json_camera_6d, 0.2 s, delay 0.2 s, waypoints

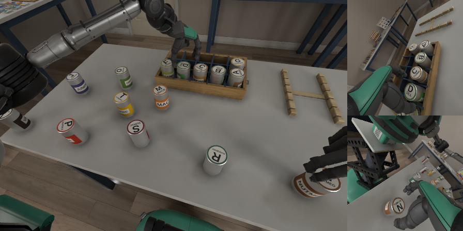R 315 110 289, 5 59 81, -100 1 6, 74, tips 15 2 124, 24 91 126, 7 91 126, -10 40 66, -21 39 59. L 40 -200 538, 1 52 85, -85 45 -27, 74, tips 15 -2 124, 24 -91 126, 6 -91 126, -10 -41 66, -22 -39 60. Base. Head 17 43. Camera 1244, -5 -61 -79
{"right": {"position": [0.315, 0.110, 0.289], "rotation": [-0.023, 0.807, -0.590, -0.998, 0.014, 0.058], "gripper": 0.074, "thumb": [0.015, 0.002, 0.124], "index": [0.024, 0.091, 0.126], "middle": [0.007, 0.091, 0.126], "ring": [-0.010, 0.040, 0.066], "little": [-0.021, 0.039, 0.059]}, "left": {"position": [0.040, -0.200, 0.538], "rotation": [0.529, 0.720, -0.449, -0.848, 0.455, -0.271], "gripper": 0.074, "thumb": [0.015, -0.002, 0.124], "index": [0.024, -0.091, 0.126], "middle": [0.006, -0.091, 0.126], "ring": [-0.010, -0.041, 0.066], "little": [-0.022, -0.039, 0.060]}, "base": [0.000, 0.000, 0.000], "head": [0.298, 0.751]}

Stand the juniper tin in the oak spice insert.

{"right": {"position": [0.314, 0.109, 0.289], "rotation": [-0.029, 0.805, -0.592, -0.998, 0.011, 0.063], "gripper": 0.075, "thumb": [0.015, 0.002, 0.124], "index": [0.024, 0.092, 0.126], "middle": [0.007, 0.091, 0.126], "ring": [-0.010, 0.040, 0.066], "little": [-0.021, 0.039, 0.059]}, "left": {"position": [-0.103, -0.189, 0.540], "rotation": [0.826, 0.399, -0.399, -0.558, 0.685, -0.468], "gripper": 0.074, "thumb": [0.015, -0.002, 0.124], "index": [0.024, -0.092, 0.125], "middle": [0.006, -0.091, 0.126], "ring": [-0.010, -0.041, 0.066], "little": [-0.021, -0.039, 0.059]}, "base": [0.001, 0.000, 0.000], "head": [0.296, 0.748]}
